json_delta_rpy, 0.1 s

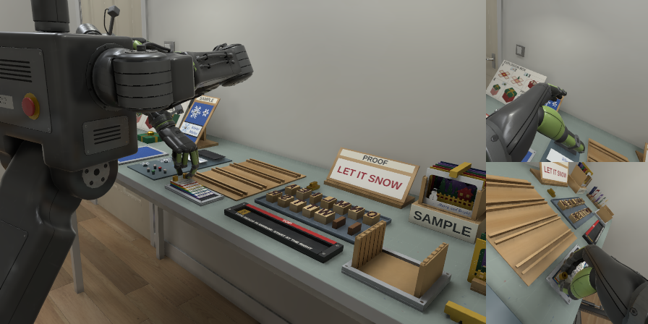R 372 -39 863, 0 0 -100, 2 -100 0, 18, tips 15 31 124, 24 63 126, 6 64 126, -10 41 59, -22 40 54. L 494 152 1175, 51 -70 -51, -86 -43 -26, 96, tips 15 12 123, 21 -106 124, 4 -106 125, -13 -107 122, -28 -104 102. Base. Camera -461 -714 1229, 83 48 -30, 51 -86 4

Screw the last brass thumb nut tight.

{"right": {"position": {"x": 0.4, "y": -0.5, "z": -0.1}, "rotation": {"roll": 0.0, "pitch": 0.0, "yaw": 10.9}, "grip": 0.20, "little": {"little_x": -0.3, "little_y": 0.0, "little_z": 2.1}}}
